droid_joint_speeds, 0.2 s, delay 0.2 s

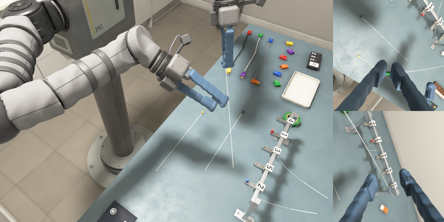R joints 95 50 -91 130 59 -83 -150, 600 -134 272, 86 19 -47, 51 -19 84, 40. L joints 97 25 -75 99 122 -113 -37, 561 21 282, 30 -17 -94, 49 -82 31, 7. Camera 718 -556 750, -34 53 -78, 84 55 0

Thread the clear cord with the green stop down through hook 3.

[0.12, -0.27, -0.10, 0.11, 0.05, -0.47, -0.03, 0.68, 0.00, -0.03, 0.00, -0.02, 0.00, -0.01, 0.02, 0.96]
